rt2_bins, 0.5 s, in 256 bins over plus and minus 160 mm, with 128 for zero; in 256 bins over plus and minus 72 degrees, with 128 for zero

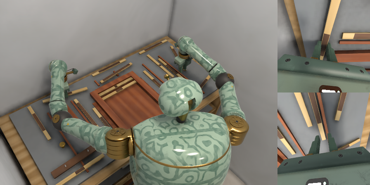R 658 -202 94, 7 -12 -99, 49 -86 14, 24. L 583 498 40, 0 -1 -100, -96 -29 0, 17. Base. Camera -378 281 1137, 64 -14 -76, -15 -99 5

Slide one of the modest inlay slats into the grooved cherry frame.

0 128 128 128 128 128 128 199 99 83 167 129 127 132 227 128 128 128
